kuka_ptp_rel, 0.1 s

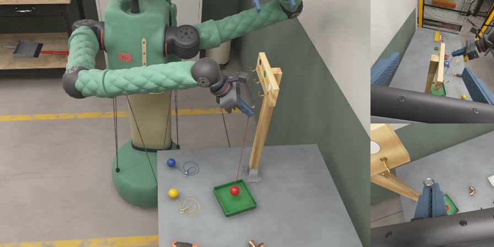R joints 102 -11 -71 66 -77 64 -11, 699 513 501, -2 72 -70, 100 2 0, 3. L joints 68 116 -10 126 -85 75 35, 392 581 718, 90 22 -38, 21 -98 -8, 110. Torso joints 663. Camera 1574 377 1279, -71 -6 -70, -10 99 2

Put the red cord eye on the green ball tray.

R: PTP_REL {A1 -1.22, A2 0.68, A3 -0.47, A4 1.45, A5 -1.40, A6 -2.81, A7 1.01}
R: GRIP(0.0)
L: PTP_REL {A1 0.06, A2 0.01, A3 -0.03, A4 -0.01, A5 0.02, A6 0.00, A7 -0.03}
